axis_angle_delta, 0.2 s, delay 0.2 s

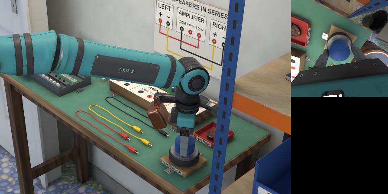R 673 -329 68, 0 1 -100, -83 -56 0, 69. Camera -231 -1012 875, 63 59 -50, 69 -72 2

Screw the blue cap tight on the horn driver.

position: 0.0 0.0 0.0; rotation: 0.01 0.00 1.00 12.4; gripper: 2.1
